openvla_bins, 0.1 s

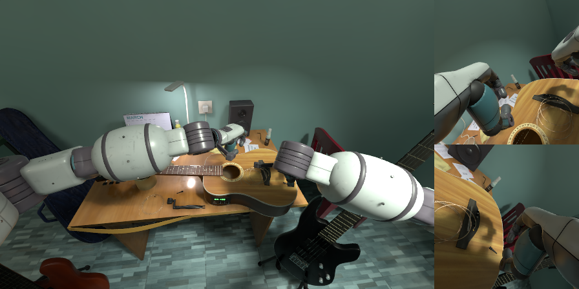R 296 131 623, 31 76 57, 42 -65 64, 6, tips 24 39 133, 26 77 135, 9 55 93. L 88 19 655, 29 54 79, -52 78 -34, 7, tips 24 -39 133, 27 -78 135, 9 -55 93. Base. Head -6 40. Camera 636, 0 -76 -64

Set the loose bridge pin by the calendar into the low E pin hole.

127 133 133 128 128 128 12 128 128 128 128 128 128 128 128 128 128 128 128 128 128 128 15 128 128 128 128 128 128 128 128 128 128 128 128 128 128
